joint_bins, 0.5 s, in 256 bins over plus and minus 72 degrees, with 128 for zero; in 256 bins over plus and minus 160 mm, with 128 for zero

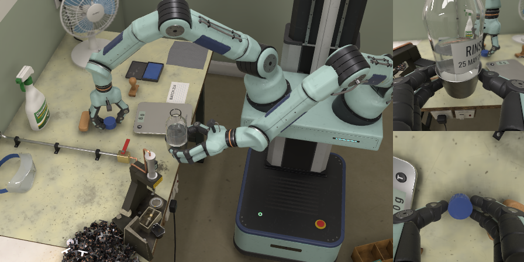R joints 34 31 -50 98 12 51 -40, 233 -752 29, -2 -1 -100, 43 -90 0, 41, tips 0 -31 176, 15 32 178, -15 33 178. L joints -41 61 8 105 116 41 -91, 398 -437 150, 0 -94 -34, -100 0 0, 65, tips 0 46 176, 15 -44 178, -15 -40 178. Torso joints 450. Camera 1532 -130 1476, -66 -14 -73, -20 98 -1

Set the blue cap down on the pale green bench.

127 124 127 127 125 133 127 136 128 111 128 128 143 128 128 143 128 128 128 128 128 128 128 128 85 128 128 128 128 128 128 128 128 128 128
